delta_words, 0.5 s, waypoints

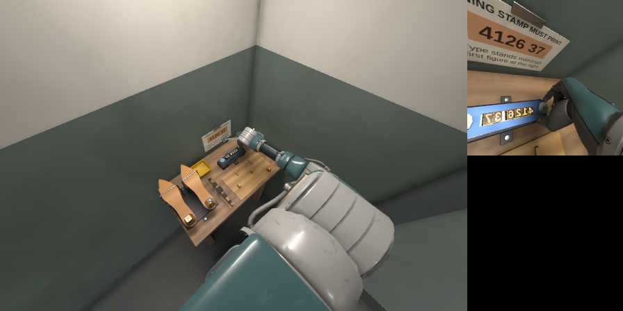R 38 717 562, 0 100 0, -10 0 99, 17, tips 14 25 124, 15 70 126, 7 43 69, -10 41 60, -22 40 54. Base. Head -42 55. Camera 1581, 0 82 57, 100 0 0

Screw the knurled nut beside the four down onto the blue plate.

R right 6 away 14 ccw 36t501500500i500499500m499500505r500500504l501499505 B500500500
